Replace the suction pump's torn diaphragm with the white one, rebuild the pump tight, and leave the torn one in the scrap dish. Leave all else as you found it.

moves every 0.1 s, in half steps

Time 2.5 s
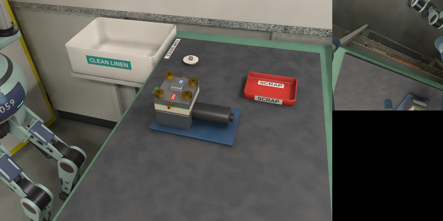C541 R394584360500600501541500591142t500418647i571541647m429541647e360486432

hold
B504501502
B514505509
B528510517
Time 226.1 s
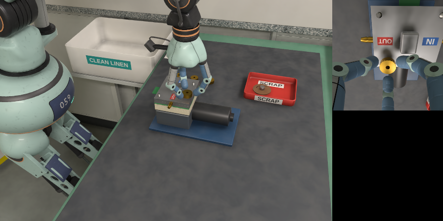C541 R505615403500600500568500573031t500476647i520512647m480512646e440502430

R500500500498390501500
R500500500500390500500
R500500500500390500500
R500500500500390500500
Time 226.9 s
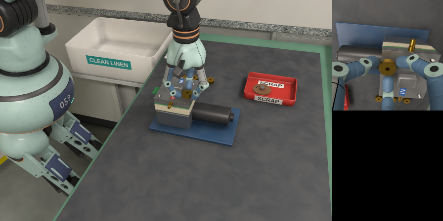C541 R505617403500600500423500564031t500476647i520512647m480512646e441503430

hold
R500500500500498500500
hold
Rt500505500i495498500m503497500
hold
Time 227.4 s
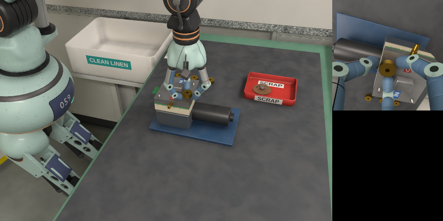C541 R505617403500600500417500556029t500477647i520511647m481512646e441503430

R500500500500502500500t500505500i495497500m504497500
R500500500500504500500t500505500i495497500m504498500
R500500500500516500500t500501500i499499500m501500500
R500500500500554500500t500507497i491495495m508495496
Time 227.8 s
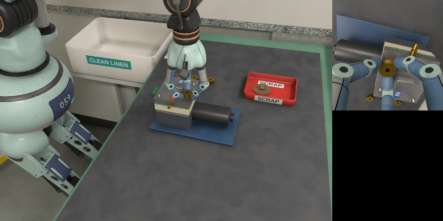C541 R505617403500600500419500559022t500481647i516510648m483510647e441503430

R500500500500592500500t500512493i484491490m515490491
R500500500500606500500t500517491i479488486m520487487
R500500500500610500500t500516492i480489487m519488488
R500498500500610500500t500515493i480489488
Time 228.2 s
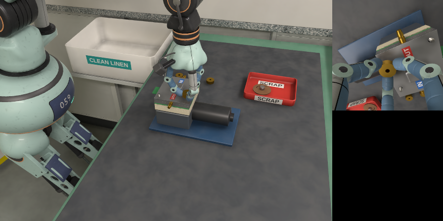C541 R505618403500600500473500596019t500483646i515509646m485509646e441503430

R500498500502610499500
R500498500502612499500
R500498500500612500500
R500498500500610500500
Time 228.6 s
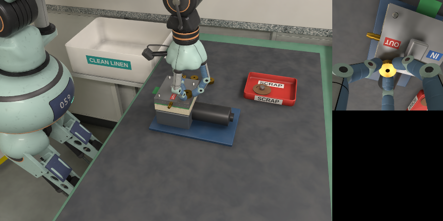C541 R505617403500600500562500578019t500483646i515508646m485510646e441503430

R500500500500608500500
R500498500502612499500
R499498498502612499500
R499498498500610500500
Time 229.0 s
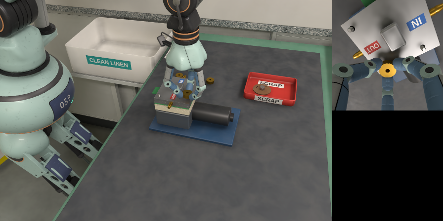C541 R505618403500600500600500507019t500483646i515509646m485509646e441503430

R500498500500610500500
R500498500502610499500
R499498498502610499500
R499498498500610500500
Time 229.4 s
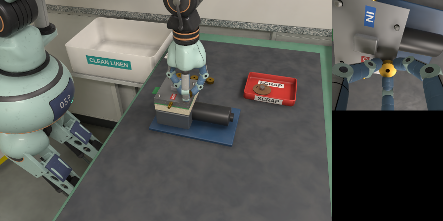C541 R505618403500600500579500439019t500483646i515509646m485509646e441503430

R499498498500610500500
R499498498502610499500i479490488m518488489
R499498498502612499500
R500498500500610500500
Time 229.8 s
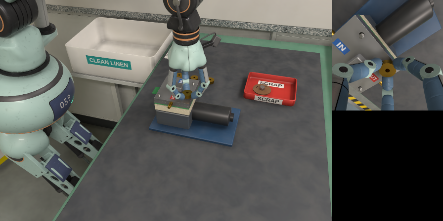C541 R505618403500600500497500400019t500482646i515509646m485509646e441503430

R498498501500608500500
R497498500500608500500
R499498498500612500500
R500498500500610500500
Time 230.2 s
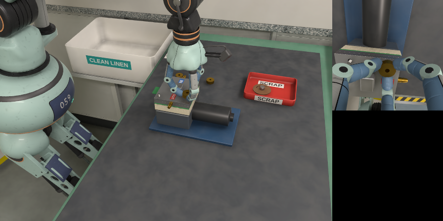C541 R505618403500600500425500434019t500482646i514509646m484508646e441503430

R498498501502610499500
R498498501502612499500
R498498501500600500500
R500498500500558500500
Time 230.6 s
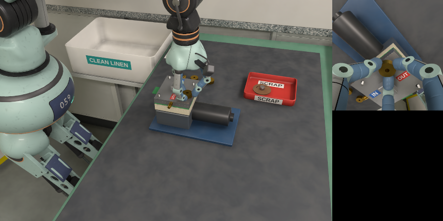C541 R505617403500600500400500509019t500482646i515508646m486510646e441503430

R500498500500520500500
hold
Rt500511495i486494493m512492493
hold
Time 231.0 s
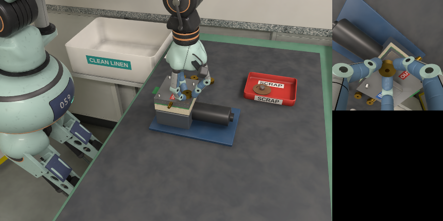C541 R505618403500600500402500518019t500482646i515509646m484509646e441503430

Ri486493493
hold
R500496500
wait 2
R498490501500498500500t500508496i490495495m509494495
R498486501500488500500t500502499i497498499m503498499
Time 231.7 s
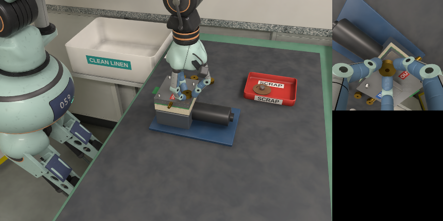C541 R505617403500600500401500517020t500482647i515509647m484509646e441503430

R500484500500450500500t500499500i501501500m499501500
R500486500500412500500t500497500i503502500m497502500
R498494501498394501500t500495500i504502500m496503500
R500500500498390501500i505502500m497502500
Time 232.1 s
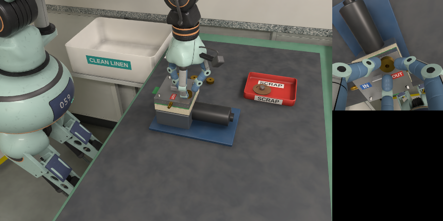C541 R505615403500600500408500462025t500479647i517511647m482510646e440502431

R500502500500390500500
R500502500500390500500m499501500
R500500500500390500500
R500500500500388500500
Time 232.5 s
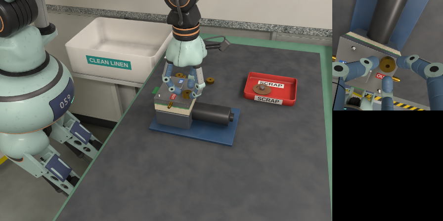C541 R505615403500600500466500406030t500477646i520512647m480511646e440502431

R500500500500390500500
R500500500500390500500
R500500500498390501500
R500500500498390501500
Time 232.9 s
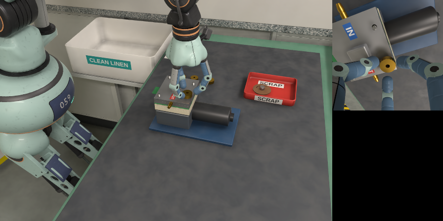C541 R505615403500600500547500412031t500477646i520512647m480512646e440502431

R500500500500390500500
R500500500500390500500
R500500500500388500500
R500500500500388500500
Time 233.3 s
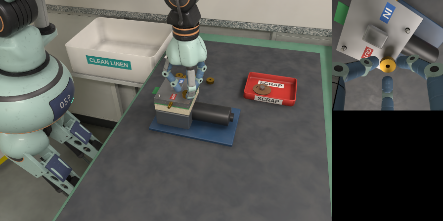C541 R505615403500600500597500475031t500477646i520512647m480512646e440502431

R500500500498388501500
R500500500498390501500
R500500500500392500500
R500500500500390500500
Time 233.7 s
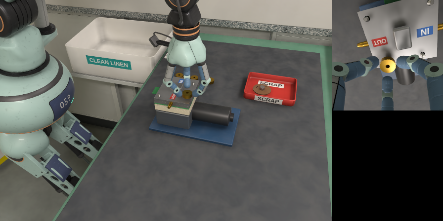C541 R505615403500600500589500546031t500477646i520512647m480512646e440502431

R500500500500388500500
R500500500500388500500
R500500500500390500500
R500500500497390500500
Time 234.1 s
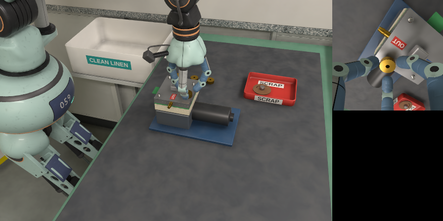C541 R505615403500600501514499599031t500477646i520512647m480512646e440502430

R500500500497390500500
R500500500500390500500
R500508500500390500500
R500514500500398500500
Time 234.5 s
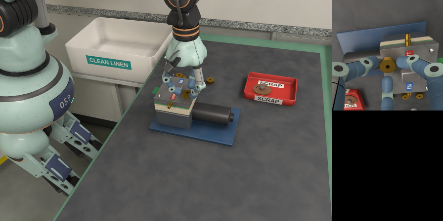C541 R505616403500600500436500577031t500477646i520512647m480512646e440502430

R500510500500436500500
R500504500
hold
R500500500500500500500
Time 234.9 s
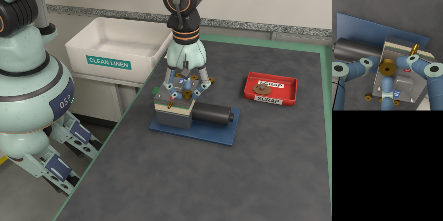C541 R505617403500600500417500556031t500477646i520512647m480512646e441503430

hold
Rt500505500i496497500m504498500
R500500500500502500500
Ri496497500
R500500500500504500500t500502500i495497500m504498500
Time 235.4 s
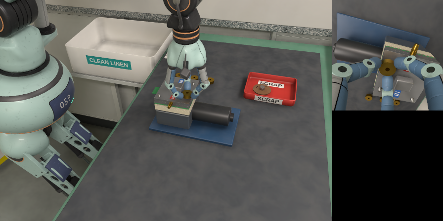C541 R505617403500600500418500557023t500481647i517510647m483510646e441503430

R500500500500512500500t500499500i495497500m504498500
R500500500500550500500t500503499i496497498m504498499
R500500500500588500500t500510496i488494493m511493494
R500500500500606500500t500516492i481491488m517489489
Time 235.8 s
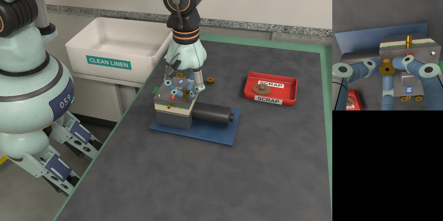C541 R505617403500600500443500582021t500481647i516508647m484510647e441503430

R500500500500612500500t500517492i479490488m519487488
R500500500500610500500m518487488
R500500500500610500500
R500500500502610499500t500515493
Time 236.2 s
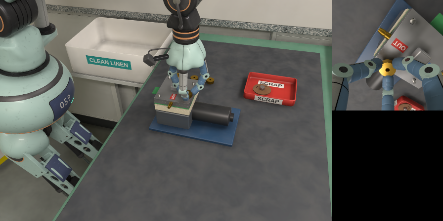C541 R505617403500600500523500597019t500483646i515508646m485510646e441503430

R500500500502610499500i480490488
R502498499500610500500
R502500499501610502500
R500500500502608499500
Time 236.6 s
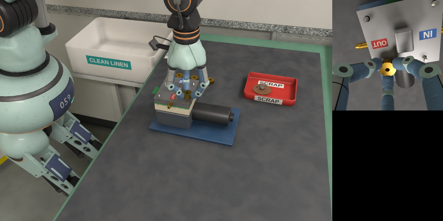C541 R505617403500600500592500540019t500483646i515508646m485510646e441503430

R500498500500610500500
R500500500500612500500
R499500498500612500500
R499498498502610499500
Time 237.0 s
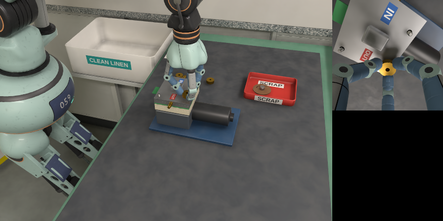C541 R505617403500600500591500458019t500483646i515508646m485510646e441503430

R499500498502610499500i480491488m517486489
R499500498500610500500
R499500498500610500500
R499500498500610500500
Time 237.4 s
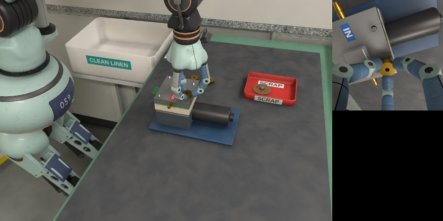C541 R506617403500600500531500405019t500482646i515508646m484509646e441503430

R499498498500608500500
R497500500502610499500
R498500501502612499500
R498498501500612500500
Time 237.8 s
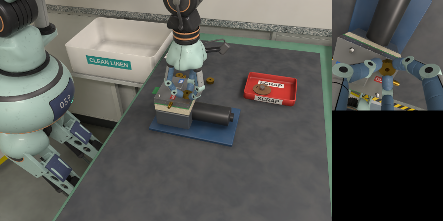C541 R506617403500600500450500414019t500482646i515508646m484509646e441503430

R498500501500610500500
R498500501500608500500
R498498501500610500500
R498500501500612500500
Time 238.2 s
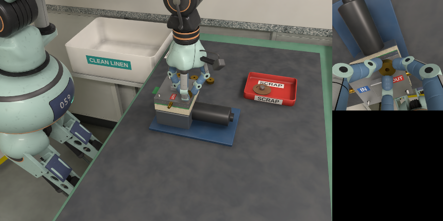C541 R505617403500600500402500478019t500482646i515508646m484509646e441503430

R498500501500604500500
R500498500500564500500
R501500502500524500500
Rt500513494i483493491m515488491
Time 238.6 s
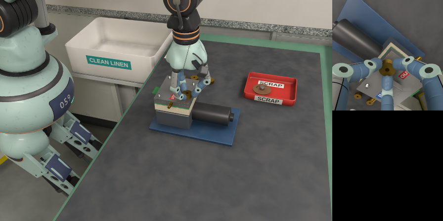C541 R505617403500600500402500518019t500482646i515508646m484509646e441503430

Rt500511495i485494492m513489492
R500498500t500509496i488495494m511492494
R500494500500496500500t500503499i496498498m504497498
R501490502500488500500t500499500i501500500m500501500
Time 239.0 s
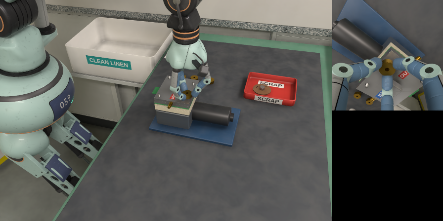C541 R505617403500600500401500516021t500481647i515509647m483509647e441503430

R501488502500450500500t500497500i503501500m498501500
R498488501500410500500t500496500i503501500m497502500
R500494500500394500500
R500498500500390500500i503502500
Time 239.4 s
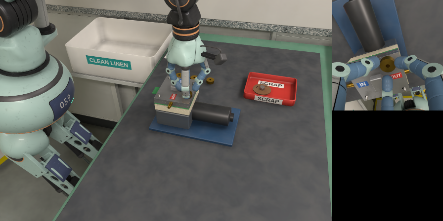C541 R505615403500600500412500452027t500478647i518510647m480511647e440502431

R500500500500390500500t500499500m499501500
R500500500498390501500
R500500500498392501500t500499500
R500502500500388500500
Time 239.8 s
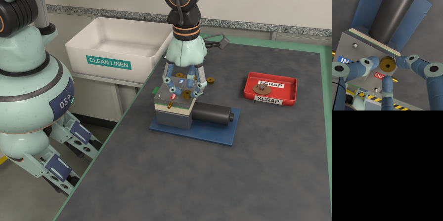C541 R505615403500600500476500403030t500477647i520511647m480511647e440502431

R499502498500388500500
R499500498500390500500
R500498500500392500500
R501500502500390500500
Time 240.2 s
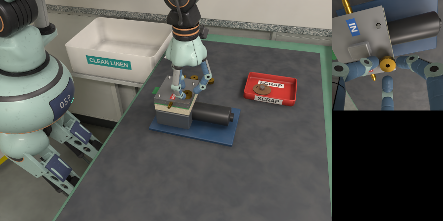C541 R505615403500600500556500417030t500476647i520511647m480511647e440502431

R500500500498390501500
R500500500498390501500
R500500500500390500500
R500500500500388500500
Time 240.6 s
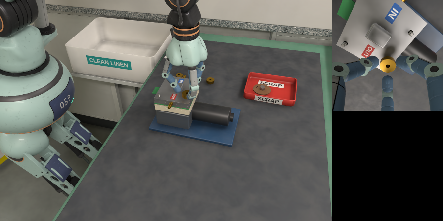C541 R505615403500600500597500476030t500476647i520512647m480511647e440502431

R500500500500390500500
R500500500500392500500
R500500500498390501500
R500500500498388501500
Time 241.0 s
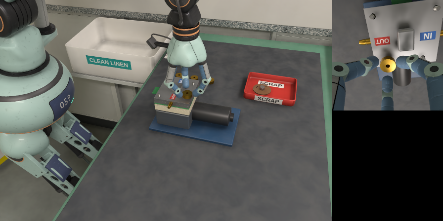C541 R505615403500600500577500564030t500476647i520512647m480511647e440502431

R500500500500390500500
R500500500500390500500
R500500500499388498500
R500500500499388498500
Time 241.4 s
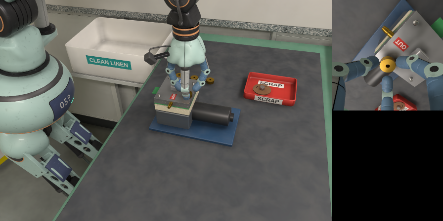C541 R505615403500600500504500600030t500476647i520512647m480511647e440502431

R500500500498392501500
R500502500498390501500
R500508500500390500500
R500514500500396500500
